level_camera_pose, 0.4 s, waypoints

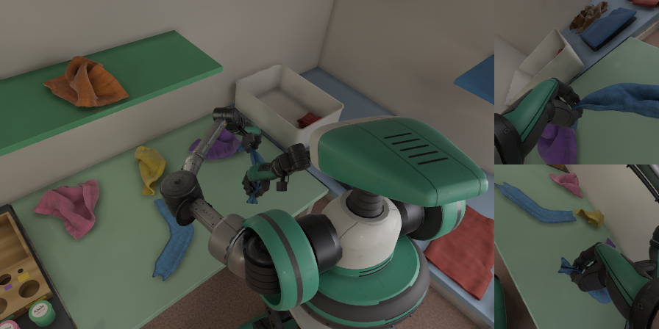R 109 920 746, 1 100 -1, -94 1 33, 1, tips 16 43 122, 21 59 125, 4 59 124, -12 56 122, -28 58 109. L 91 918 946, 1 100 1, -78 1 -63, 2, tips 16 -42 122, 21 -59 125, 4 -59 124, -12 -55 122, -28 -58 109. Base. Camera 1015, 6 72 69, 100 -9 0
R527730436501600499406501533001t500500500i500500500m500500500r500500500l500500500 L523729487501600501422501437002t500500500i500500500m500500500r500500500l500500500 B500500500

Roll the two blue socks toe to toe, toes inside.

R516729425501600499405501533000t501505498i500495499m500499500r500501500 L511729476501600500422501437000t500493497i500505498m500502499l500499500
